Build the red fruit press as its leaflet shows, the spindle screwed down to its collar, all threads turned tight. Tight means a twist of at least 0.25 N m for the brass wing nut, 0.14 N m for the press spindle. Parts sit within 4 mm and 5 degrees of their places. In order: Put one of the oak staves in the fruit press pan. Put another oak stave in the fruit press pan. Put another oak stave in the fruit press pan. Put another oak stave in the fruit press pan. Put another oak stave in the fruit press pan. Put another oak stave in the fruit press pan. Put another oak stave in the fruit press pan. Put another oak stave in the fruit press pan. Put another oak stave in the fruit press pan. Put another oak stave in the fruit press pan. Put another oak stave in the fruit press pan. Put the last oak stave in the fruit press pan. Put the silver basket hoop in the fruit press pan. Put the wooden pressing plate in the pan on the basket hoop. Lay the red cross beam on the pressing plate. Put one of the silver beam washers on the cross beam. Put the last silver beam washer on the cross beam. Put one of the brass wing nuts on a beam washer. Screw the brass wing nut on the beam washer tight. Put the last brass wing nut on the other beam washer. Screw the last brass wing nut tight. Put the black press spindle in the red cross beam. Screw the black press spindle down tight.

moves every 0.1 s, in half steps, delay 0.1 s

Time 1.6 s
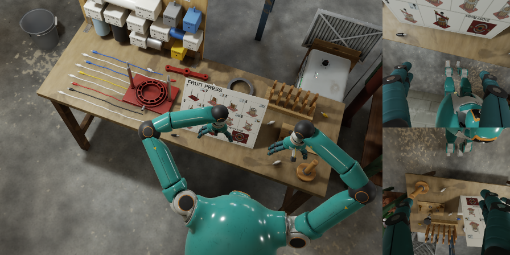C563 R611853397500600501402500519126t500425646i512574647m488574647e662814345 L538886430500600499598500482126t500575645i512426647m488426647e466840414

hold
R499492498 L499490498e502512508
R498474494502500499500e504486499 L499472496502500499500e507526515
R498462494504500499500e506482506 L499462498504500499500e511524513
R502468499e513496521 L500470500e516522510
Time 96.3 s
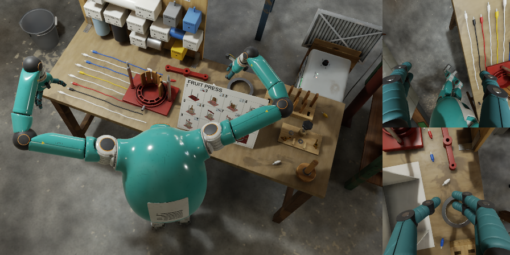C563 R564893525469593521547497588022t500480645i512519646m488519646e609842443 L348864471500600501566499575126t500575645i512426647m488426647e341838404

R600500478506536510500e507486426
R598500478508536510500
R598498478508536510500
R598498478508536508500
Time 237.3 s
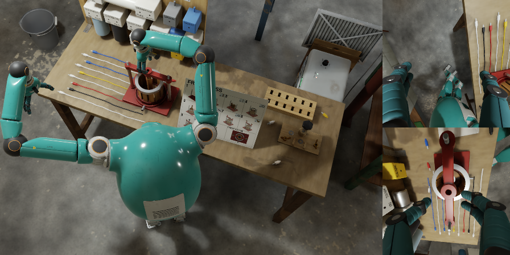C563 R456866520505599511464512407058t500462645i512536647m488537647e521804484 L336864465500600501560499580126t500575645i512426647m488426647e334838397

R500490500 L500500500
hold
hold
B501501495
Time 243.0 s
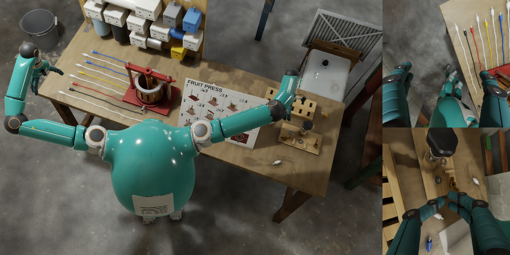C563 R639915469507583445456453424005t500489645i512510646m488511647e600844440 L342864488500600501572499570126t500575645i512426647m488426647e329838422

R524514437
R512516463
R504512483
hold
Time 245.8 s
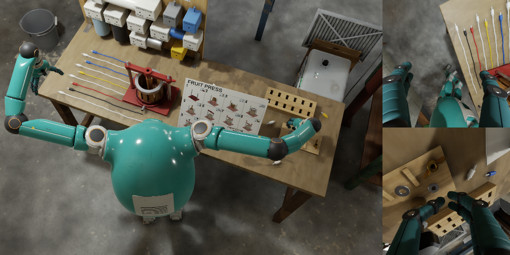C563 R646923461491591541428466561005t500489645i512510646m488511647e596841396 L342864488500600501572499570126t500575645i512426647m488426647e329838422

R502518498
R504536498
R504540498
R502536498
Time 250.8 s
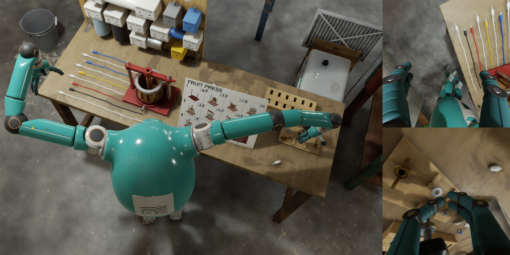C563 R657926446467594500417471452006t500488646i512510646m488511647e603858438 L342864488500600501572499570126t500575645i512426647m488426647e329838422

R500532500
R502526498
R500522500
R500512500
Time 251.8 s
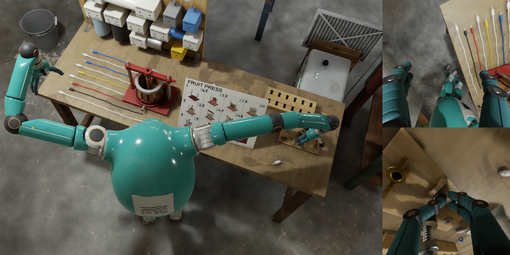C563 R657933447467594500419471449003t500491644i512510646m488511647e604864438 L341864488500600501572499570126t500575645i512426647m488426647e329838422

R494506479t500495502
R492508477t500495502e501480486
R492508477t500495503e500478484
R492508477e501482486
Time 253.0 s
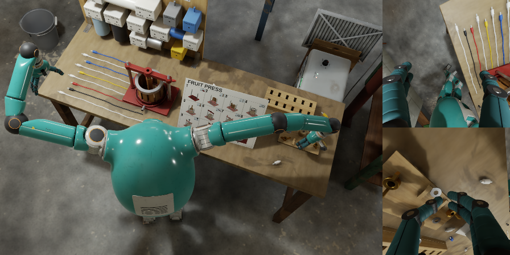C563 R655923438469595497424473441008t500486647i512510646m488511647e601844428 L342864488500600501572499570126t500575645i512426647m488426647e329838422

R492456501506434481500
R490456499510430481500
R494456501512432483500
R502458502515434484500
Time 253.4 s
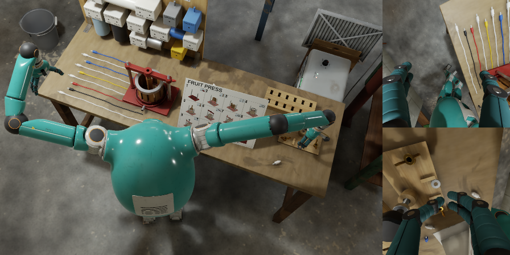C563 R653915438484598491453484413005t500488645i512510646m488511647e597832419 L342864488500600501572500570126t500575645i512426647m488426647e329838422

R509464505515436486500
R513468509513442489500
R513476509511456493500
R509484505510470497500
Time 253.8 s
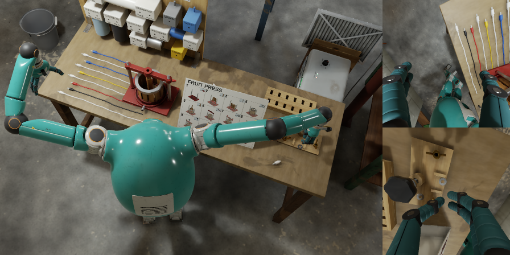C563 R655907439498600496498496400005t500488645i512510646m488511647e592825411 L342864488500600501572499570126t500575645i512426647m488426647e329838422

R504492502
R502498502502496500500
R500500502
hold
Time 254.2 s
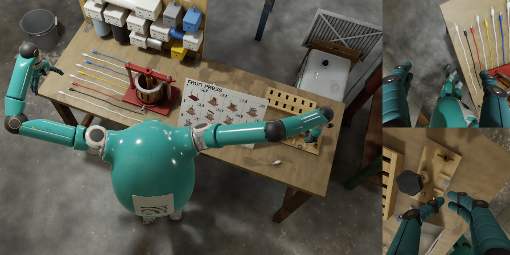C563 R656905440500600500512500401005t500488645i512510646m488511647e592825409 L342864488500600501572499570126t500575645i512426647m488426647e329838422

hold
Rt500491503i500509503m500509503
Rt500474506i500530506m500529506
Rt500450504i500547504m500547504
Rt500449498i500548499m500548499
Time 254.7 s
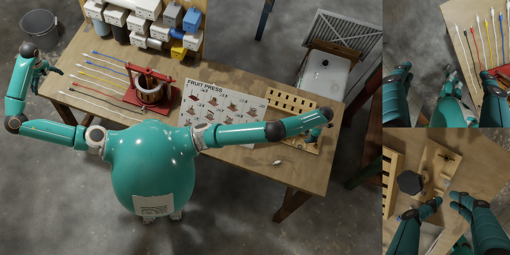C563 R656905440500600500512500401022t500480648i512519650m488519650e592825409 L342864488500600501572499570126t500575645i512426647m488426647e329838422

Rt500463495i500539494m500540494
Rt500478494i500523494
hold
hold
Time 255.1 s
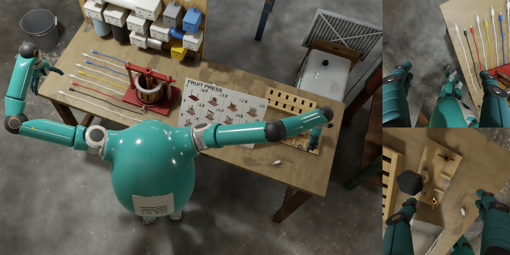C563 R656904440500600500512500401126t500427647i512571647m488572648e592825409 L342864488500600501572499570126t500575645i512426647m488426647e329838422

R488492497t500503499i500497499m500497499
R475488494500498500500t500512500i500488500m500489500
R461516490502498500500t500512500i500488500m500489500
R456552486504496502500t500511500i500488500m500489500
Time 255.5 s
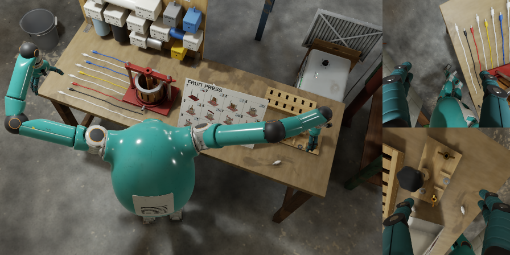C563 R654903439500600500513500401122t500429646i512568647m488569647e590823407 L342864488500600501572500570126t500575645i512426647m488426647e329838422

R480574486504496502500t500508500i500488500m500489500e508516483
R513580489504496502500t500506500i500488500m500489500
R532574499504496502500t500505500i500488500m500489500
R537560506504496500500t500506499i500488496m500489499
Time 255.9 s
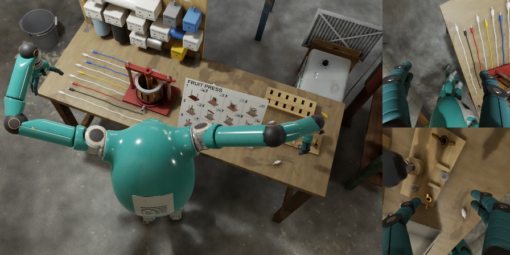C563 R650917436499600503516503401095t500442646i512553647m488555647e591826404 L341863488500600501572499570126t500575645i512426647m488426647e329838422

R529544509t500507500i500488492m500489496
R517530506t500508500i500487486m500489491
R508514503t500509499i500488487m500487485
R502504500t500509495i500490491m500489487
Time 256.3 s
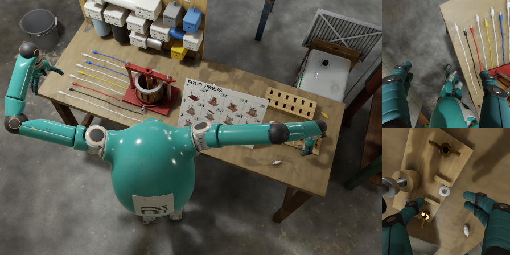C563 R656928438499600505518505402070t500450646i512535637m488539641e597834411 L342864488500600501572499570126t500575645i512426647m488426647e329838422

Rt500509492i500497497m500490492
Rt500509488i500497499m500497497
Rt500512488i500498500m500496500
Rt500511491m500498500
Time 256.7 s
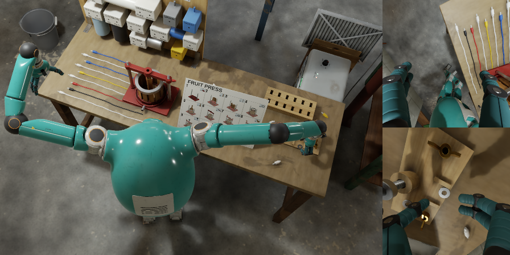C563 R656928438499600505517505402051t500461638i512529631m488529631e597833411 L342864488500600501572499570126t500575645i512426647m488426647e329838422

Rt500506498m500499500
Rt500501503i500495498m500495498
Rt500494504i500499500m500499500
Rt500500498
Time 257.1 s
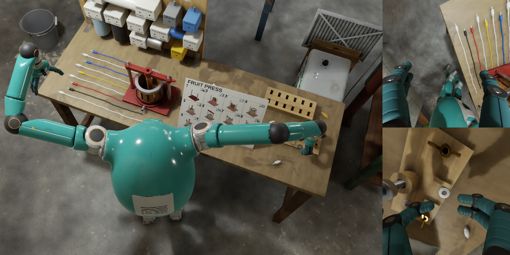C563 R656928438499600505517505402039t500470631i512526630m488527631e597833411 L342864488500600501572499570126t500575645i512426647m488426647e329838422

Ri500502501
R500510502498506500500m500501500
R502522502494510499500t500502499
R502530504492510499500t500502500
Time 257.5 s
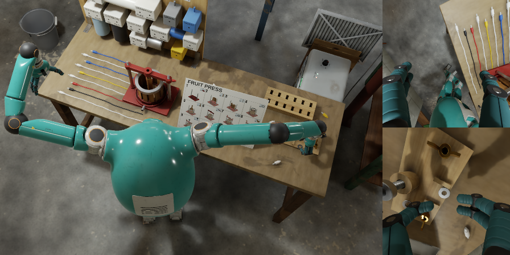C563 R656930438499600504515504401039t500470630i512526631m488526631e597834413 L342864488500600501572499570126t500575645i512426647m488426647e329838422

R503532506494510499500t500502500
R503532506496508500500
R502528502
R502518502
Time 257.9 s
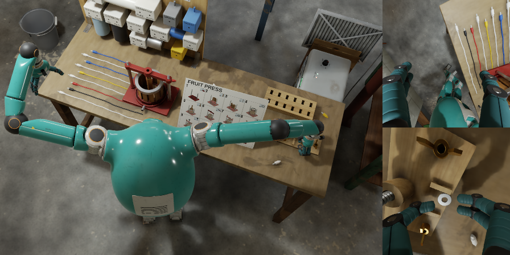C563 R657936439500600500509500400037t500472630i512526631m488526631e599837417 L342864488500600501572499570126t500575645i512426647m488426647e329838422

hold
hold
Rt500502500i500497500m500498500
Rt500504500i500495500m500495500
Rt500504500i500495500
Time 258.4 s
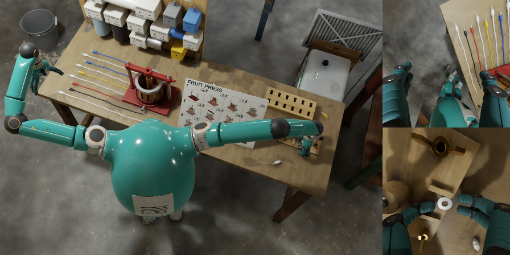C563 R657938439500600500508500400035t500473629i512525631m488526631e599838418 L342864488500600501572499570126t500575645i512426647m488426647e329838422

Rt500504500i500495500m500495500
Ri500495500m500495500
Rt500502500i500499500m500495500
Rt500503500m500495500
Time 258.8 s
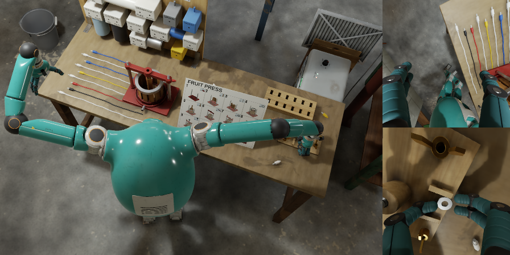C563 R657938439500600500508500400026t500477629i512521631m488520631e599838418 L342864488500600501572499570126t500575645i512426647m488426647e329838422

Rt500503500m500495500
Rt500504500m500495500
Rt500504500m500495500
Rt500499500m500499500
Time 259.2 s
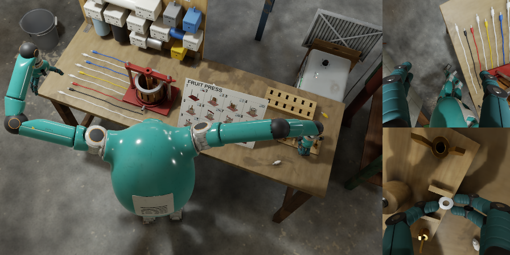C563 R657938439500600500508500400021t500480629i512521631m488515631e599838418 L342864488500600501572499570126t500575645i512426647m488426647e329838422

Rt500501499i500497499m500498499
Rt500502498i500496498m500497498
hold
Rt500503499i500496499
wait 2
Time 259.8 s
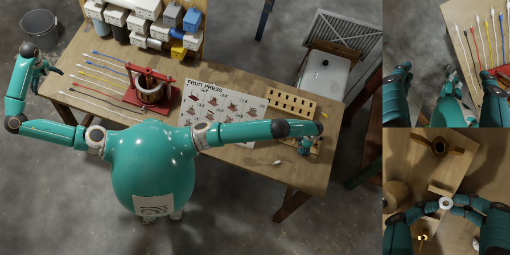C563 R657938439500600500508500400021t500480629i512521631m488514631e599838418 L342864488500600501572499570126t500575645i512426647m488426647e329838422

R500500500
R500498500
hold
R500496502
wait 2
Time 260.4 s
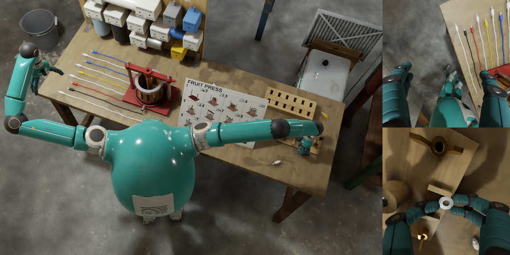C563 R657938439500600500508500400019t500480629i512518630m488515631e599838418 L342864488500600501572499570126t500575645i512426647m488426647e329838422

hold
Rt500503499i500499499m500496498
R500498498
R497486494
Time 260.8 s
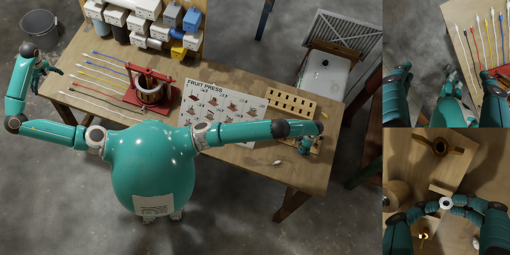C563 R657937439500600500508500400019t500480629i512517630m488515631e599838418 L342864488500600501572499570126t500575645i512426647m488426647e329838422

R495470490
R489454493
R480440500500498500500
R464430522500496500500
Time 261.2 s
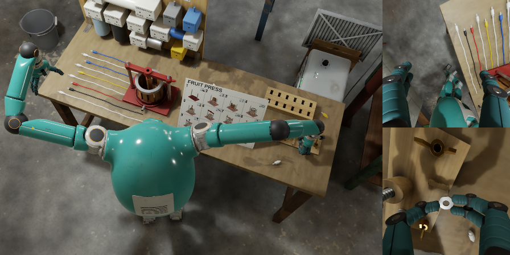C563 R656931438500600500508500400019t500480629i512517630m488514631e597834414 L342864488500600501572500570126t500575645i512426647m488426647e329838422

R454426547500492500500
R451436567500484500500
R450448579500476502500e490486497
R453456589500474502500
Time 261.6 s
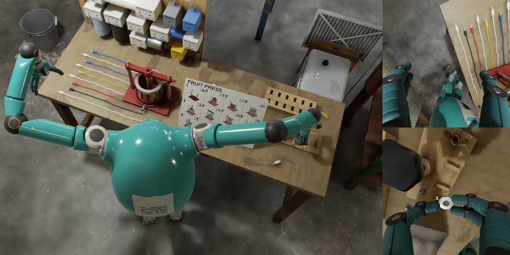C563 R647916447501600500515500401019t500480629i512517629m488514631e592825409 L341864488500600501572500570126t500575645i512426647m488426647e329838422

R459460593500474502500
R461462596500474502500
R463462596500474500500
R461460596500474500500
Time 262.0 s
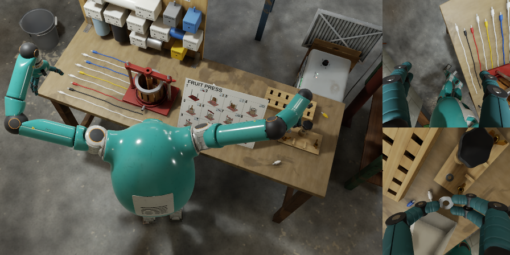C563 R636906470500600500537500407019t500480629i512517629m488514631e593826415 L342864488500600501572500570126t500575645i512426647m488426647e329838422

R457460595500476502500
R453460589500476502500
R446460586500474500500
R435460577502474500500
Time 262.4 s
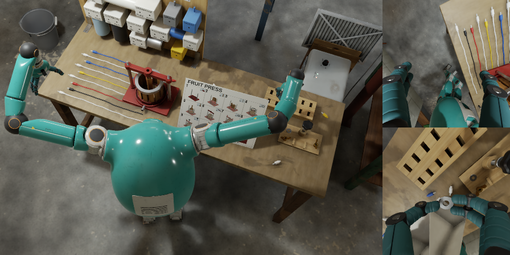C563 R626897490499600499553500415019t500480629i512517629m488514631e596831424 L342864488500600501572500570126t500575645i512426647m488426647e329838422

R424462568502474500500
R415462557500474500500
R408464547500474500500
R403466538500474500500
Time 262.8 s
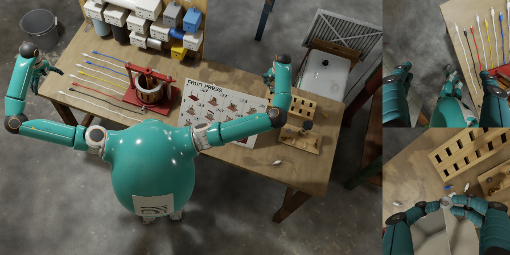C563 R611890503500600499567500426019t500480629i512517629m488514631e598835430 L342864488500600501572500570126t500575645i512426647m488426647e329838422

R401468530500476500500
R398470524500476502500
R398470520500474502500
R395470517500474500500e496528557
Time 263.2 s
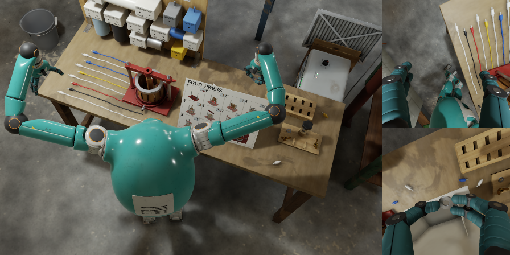C563 R587882511500600499581500442019t500480629i512517629m488514631e599843441 L342864488500600501572500570126t500575645i512426647m488426647e329838422

R395472513500474500500t500504498i500500501e490524561
R394472507498474500500e483518566
R394472505498476502500i500499500e479510568
R394472505500476502500e472494563
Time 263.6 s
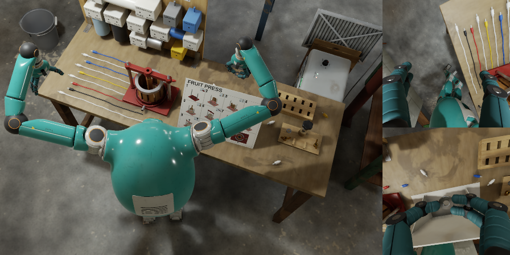C563 R566876513500600499590499457018t500481629i512517630m488515631e597846452 L342864488500600501572500570126t500575645i512426647m488426647e329838422

R394472503500474500500e466480560
R393476499498474500500e460472558
R395472498498474502500e457462551
R395474497500474502500e452458547
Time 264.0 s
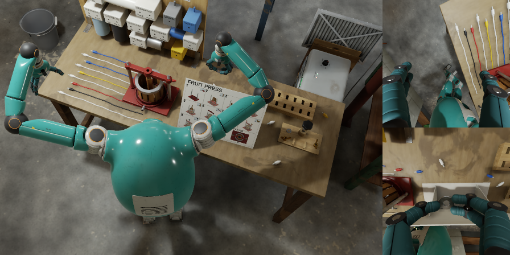C563 R540869513500600499597500477018t500481629i512517630m488515631e586841468 L342864488500600501572500570126t500575645i512426647m488426647e329838422

R393478495500476500500e446454546
R393478495500476500500e440450542
R393480495498476502500e432460547
R393486493498476502500e432462541
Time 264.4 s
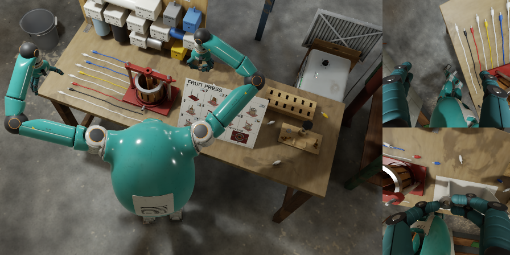C563 R516864512501600499600499496018t500481629i512517630m488515631e573831478 L342863488500600501572499570126t500575645i512426647m488426647e329838422

R391492493500476502500e426468542
R393496493500482502500e424476540
R398508490500488500500
R419516492
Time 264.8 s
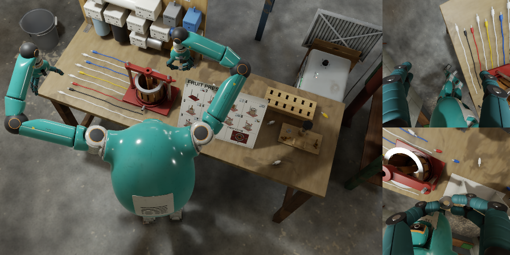C563 R492863511501600498599500512018t500481629i512517630m488515631e556825487 L342864488500600501572500570126t500575645i512426647m488426647e329838422

R445524495
R474516497
R494506499
R500502500500500502500
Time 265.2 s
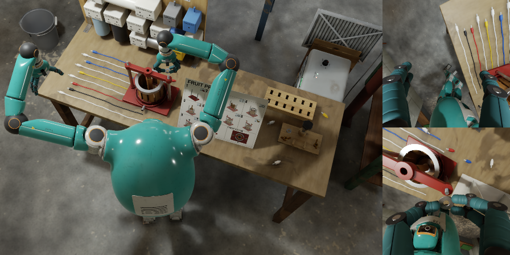C563 R482867510501600498599499513018t500481629i512517630m488515631e550826490 L341864488500600501572500570126t500575645i512426647m488426647e329838422

hold
hold
R502512500498500500500
R502524500
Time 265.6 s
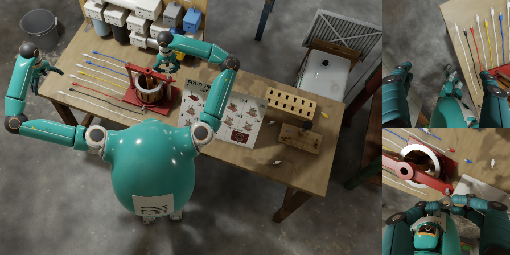C563 R481867510500600498599500513018t500481629i512517630m488515631e551826490 L342864488500600501572499570126t500575645i512426647m488426647e329838422

R502528502498500500500
R502526502498500502500
R502526500
R502524500498500500500
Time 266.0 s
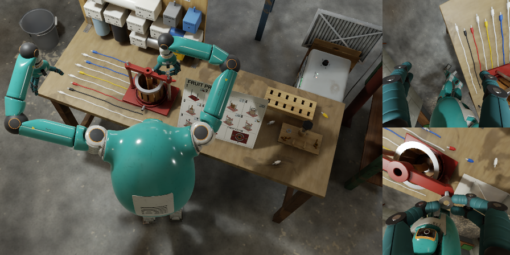C563 R482872510499600497599501513018t500481629i512517630m488515631e552829491 L342864488500600501572499570126t500575645i512426647m488426647e329838422

R502516500
R500510500
R500510500
R500510500
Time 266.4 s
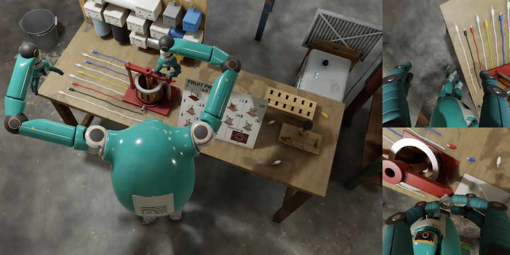C563 R482876510499600496599501513018t500481629i512517630m488515631e553831491 L342864488500600501572499570126t500575645i512426647m488426647e329838422

hold
hold
hold
R500508500
R500516502
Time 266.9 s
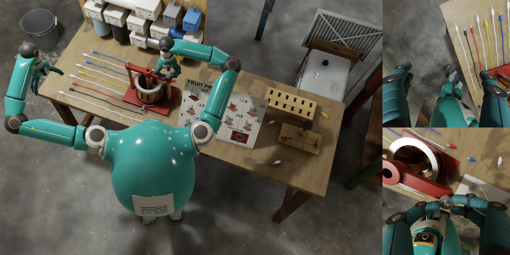C563 R482877510499600496599501513018t500481629i512517630m488515631e553831491 L342864488500600501572499570126t500575645i512426647m488426647e329838422

R500518502
R500514500
R500508500
hold
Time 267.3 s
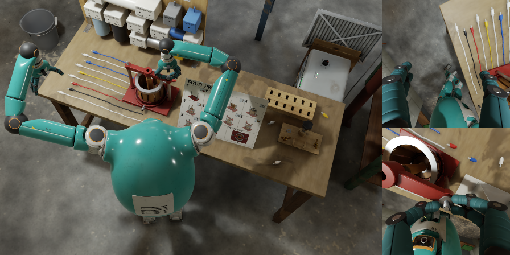C563 R482881510500600496599501513018t500481629i512517630m488515631e553833492 L342864488500600501572499570126t500575645i512426647m488426647e329838422

hold
Rt500503499m500496499
Rt500501500i500499500m500499500
Rt500499500i500501500m500501500
Rt500498500i500503500m500502500
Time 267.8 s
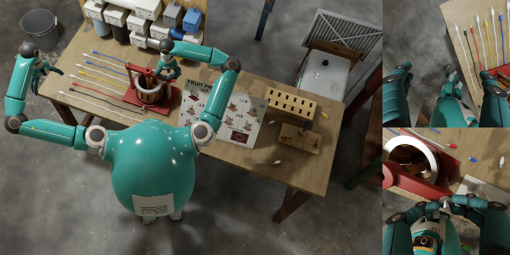C563 R482881510499600496599501513018t500481629i512517630m488515631e553833492 L342864488500600501572499570126t500575645i512426647m488426647e329838422

Rt500496500i500504500m500504500
Rt500495500i500505500m500505500
Rt500494500i500507500m500510500
hold
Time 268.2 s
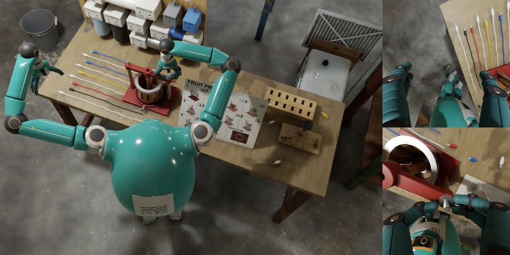C563 R482881510499600496599501513027t500476629i512521630m488519631e553833492 L342864488500600501572499570126t500575645i512426647m488426647e329838422

hold
hold
hold
hold
R500498500
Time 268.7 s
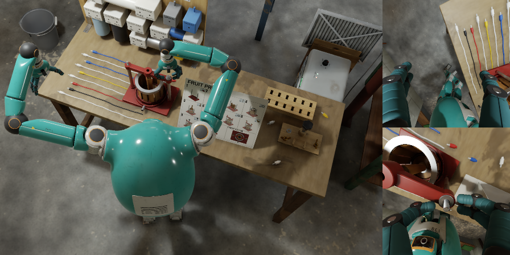C563 R482881510499600496599501513036t500473629i512526630m488526631e553833492 L342864488500600501572499570126t500575645i512426647m488426647e329838422

R500478500
R502458502
R515448507e505474485
R536450515
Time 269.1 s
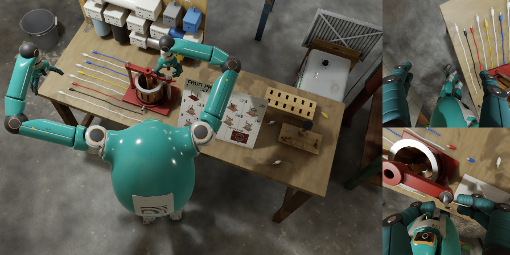C563 R483874511499600496599501513036t500473629i512526630m488526631e553830490 L341864488500600501572499570126t500575645i512426647m488426647e329838422

R565466526
R588488535
R600504536
R604510534
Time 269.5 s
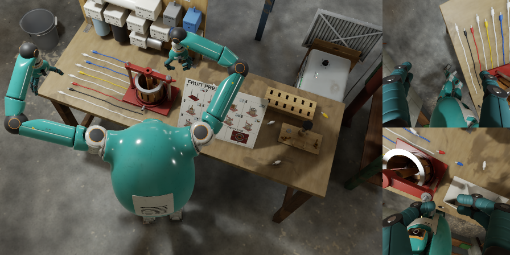C563 R501870517499600496599501513036t500473629i512526630m488526631e564831485 L342864488500600501572499570126t500575645i512426647m488426647e329838422

R602514530500506500500
R601520526500514500500e552510461
R601524522500526498500
R596524514502540500500
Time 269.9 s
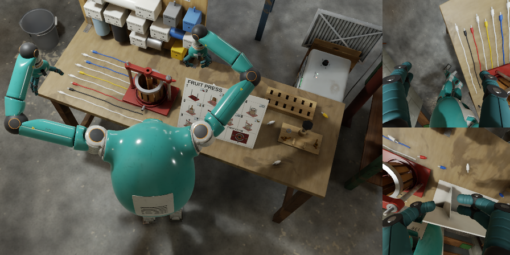C563 R521873523499600496600501506036t500473629i512526630m488526631e574834479 L342864488500600501572499570126t500575645i512426647m488426647e329838422

R593526507502548500500
R591526501502548500500
R588530493500548500500
R587532487500550500500
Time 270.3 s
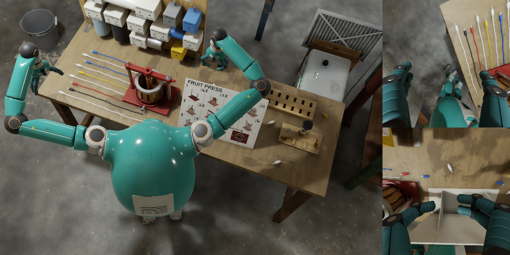C563 R544880523497600497594502466036t500473629i512526630m488526631e587838465 L342864488500600501572499570126t500575645i512426647m488426647e329838422

R587532481502550500500
R584532477502548500500
R582534476500548500500
R584536475500550500500
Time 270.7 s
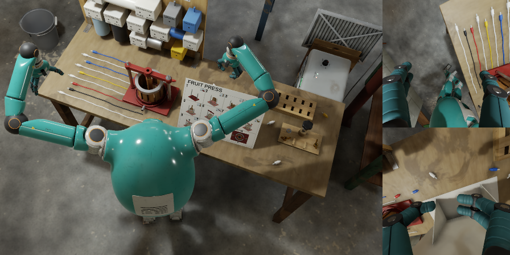C563 R561886520496600499578503438036t500473629i512526630m488526631e593840455 L342864488500600501572499570126t500575645i512426647m488426647e329838422

R585534481500550498500
R585532485502548498500
R586532491502548500500
R590532493500550500500
